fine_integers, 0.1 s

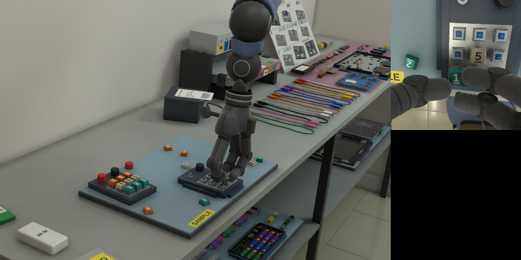R 554 126 57, 1 11 -99, -4 -99 -11, 5, tips 0 -16 159, 15 15 161, -15 8 159. Base. Camera 38 1236 654, 44 -82 -37, -86 -50 7
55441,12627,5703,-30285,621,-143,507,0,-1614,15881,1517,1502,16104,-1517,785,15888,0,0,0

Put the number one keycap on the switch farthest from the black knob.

55400,12740,5524,-30263,849,-195,0,0,-1316,15689,1517,950,15833,-1517,773,15895,0,1,5
